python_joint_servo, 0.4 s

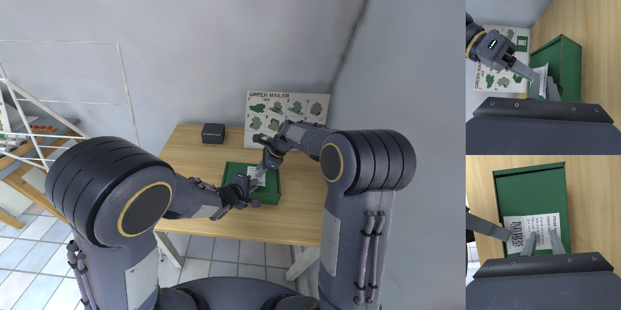R joints -33 39 -36 85 27 61 -93, 525 -87 895, 4 37 -93, 99 -11 0, 28. L joints -61 36 -35 129 -20 -34 -59, 452 -65 905, 68 -58 -46, -53 6 -85, 13. Torso joints 411. Base. Camera 54 3 1430, 73 3 -69, 4 -100 0
right.servo_j([-0.571, 0.686, -0.620, 1.488, 0.464, 1.072, -1.624])
right.gripper.move(0.028)
left.servo_j([-1.061, 0.636, -0.612, 2.251, -0.351, -0.595, -1.022])
left.gripper.move(0.013)
torso.move(0.411)
base.move(0.000, 0.000, 0.000)

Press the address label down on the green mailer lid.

right.servo_j([-0.566, 0.695, -0.616, 1.495, 0.468, 1.055, -1.631])
left.servo_j([-1.092, 0.544, -0.654, 2.337, -0.353, -0.596, -1.065])
left.gripper.move(0.021)
